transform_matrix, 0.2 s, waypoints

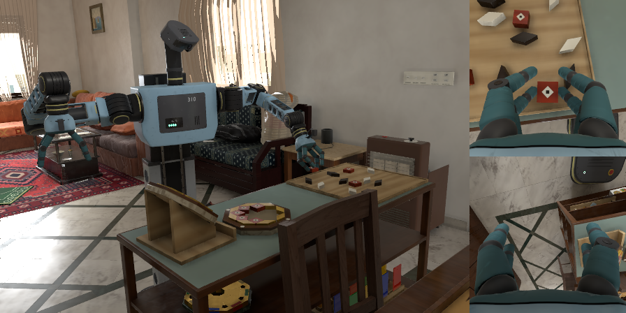R 336 -464 1061, 0 0 -100, 0 100 0, 112, tips 19 -66 131, 19 66 131, -19 66 131, -19 -66 131. L 318 482 889, 60 4 -80, 8 -100 1, 30, tips 19 23 131, 19 -23 131, -19 -24 132, -19 24 131. Base. Camera 1638 -563 1342, -86 44 -24, 46 88 -4
right matrix: -1.000 0.000 -0.001 0.336 0.000 1.000 0.000 -0.464 0.001 0.000 -1.000 1.061; gripper: 0.112; thumb: 0.019 -0.066 0.131; index: 0.019 0.066 0.131; middle: -0.019 0.066 0.131; ring: -0.019 -0.066 0.131
left matrix: 0.795 0.082 0.600 0.318 0.071 -0.997 0.042 0.482 0.602 0.009 -0.799 0.889; gripper: 0.030; thumb: 0.019 0.023 0.131; index: 0.019 -0.023 0.131; middle: -0.019 -0.024 0.132; ring: -0.019 0.024 0.131
base: 0.000 0.000 0.000

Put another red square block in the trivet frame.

right matrix: -1.000 0.000 -0.001 0.337 0.000 1.000 0.000 -0.464 0.001 0.000 -1.000 1.061
left matrix: 0.779 0.165 0.604 0.394 0.162 -0.985 0.060 0.423 0.605 0.052 -0.794 0.900; index: 0.019 -0.024 0.131; middle: -0.019 -0.021 0.131; ring: -0.019 0.021 0.131
